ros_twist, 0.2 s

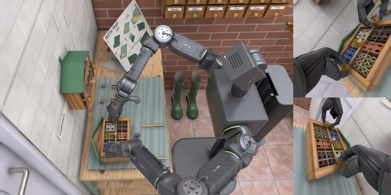R 580 -44 918, 2 2 -100, 75 66 2, 18, tips 10 24 104, 20 53 105, 6 56 106, -9 36 47, -18 35 43. L 584 142 919, 2 -1 -100, -93 37 -2, 18, tips 12 -23 104, 20 -55 105, 6 -54 105, -8 -36 47, -18 -35 43. Base. Camera 457 539 1953, -3 -56 -83, -100 4 1

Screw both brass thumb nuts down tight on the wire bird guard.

right_twist: {linear: {x: 0.000, y: 0.000, z: 0.000}, angular: {x: 0.00, y: 0.00, z: 0.00}}
right_gripper: {position: 0.017}
right_thumb: {thumb_x: -0.039, thumb_y: -0.081, thumb_z: 0.020}
right_index: {index_x: 0.008, index_y: 0.038, index_z: 0.010}
right_middle: {middle_x: 0.007, middle_y: 0.054, middle_z: 0.019}
right_ring: {ring_x: 0.000, ring_y: 0.000, ring_z: 0.000}
right_little: {little_x: 0.000, little_y: 0.000, little_z: 0.000}
left_twist: {linear: {x: 0.000, y: 0.000, z: 0.000}, angular: {x: -0.04, y: -0.04, z: -0.87}}
left_gripper: {position: 0.003}
left_thumb: {thumb_x: 0.000, thumb_y: 0.000, thumb_z: 0.000}
left_index: {index_x: 0.000, index_y: 0.000, index_z: 0.000}
left_middle: {middle_x: 0.000, middle_y: 0.000, middle_z: 0.000}
left_ring: {ring_x: 0.000, ring_y: 0.000, ring_z: 0.000}
left_little: {little_x: 0.000, little_y: 0.000, little_z: 0.000}
cmd_vel: {linear: {x: 0.000, y: 0.000}, angular: {z: 0.00}}
